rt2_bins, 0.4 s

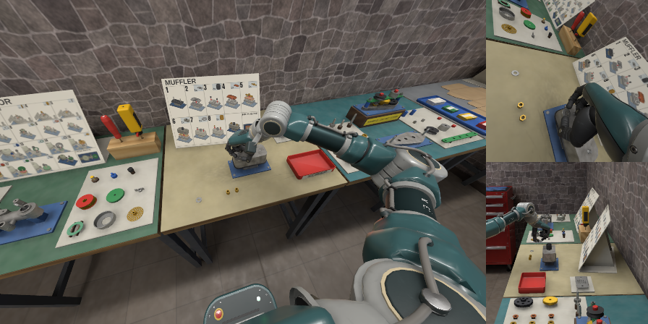R 515 -123 111, 1 0 -100, 72 69 0, 8, tips 18 30 107, 18 62 108, 7 45 64, -10 42 57, -22 41 52. Base. Head -16 49. Camera 128 -26 548, 63 -18 -75, -28 -96 0

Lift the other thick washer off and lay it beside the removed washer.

0 102 185 98 129 128 128 255 128 128 128 128 128 128 128 128 128 128 128 128 128 128 128 128 128 128 128 128
